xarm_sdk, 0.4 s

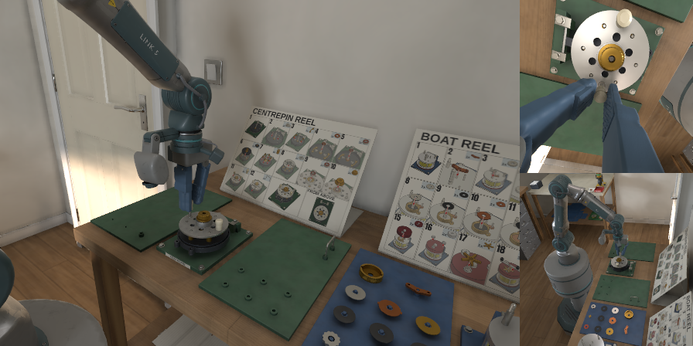R 264 -329 95, -1 2 -100, -59 81 2, 15. Base. Camera -368 -244 431, 86 -35 -37, -35 -93 7
arm.set_servo_cartesian([264.5, -329.4, 95.0, 178.8, 0.1, -144.1])
arm.set_gripper_position(145)
base.move(0.0, 0.0, 0.0)

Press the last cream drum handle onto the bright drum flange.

arm.set_servo_cartesian([264.8, -329.1, 87.8, 178.7, 0.1, -144.1])
arm.set_gripper_position(103)
base.move(0.0, 0.1, 0.0)
